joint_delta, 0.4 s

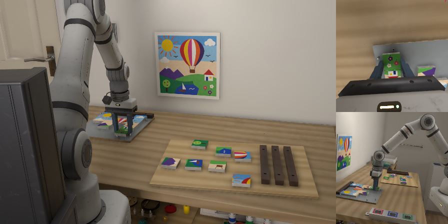R joints 2 36 102 0 42 -167, 599 -21 28, 0 -1 -100, 25 97 -1, 47. Torso joints 428. Base. Camera -669 -313 561, 94 9 -34, 8 -100 -4

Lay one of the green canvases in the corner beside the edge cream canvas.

R501502499501498497510
